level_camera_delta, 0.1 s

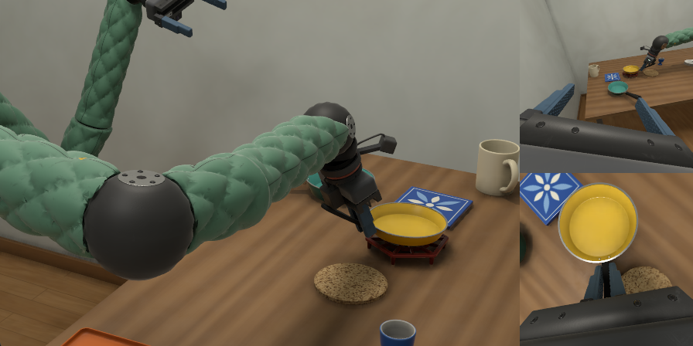R 183 665 1294, 36 91 19, 46 0 -89, 12. L -118 431 1826, 81 23 -53, -58 32 -75, 110. Camera 729, 0 40 92, 100 0 0

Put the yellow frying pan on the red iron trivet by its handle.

R502512500501500498488 L500499500500500500500
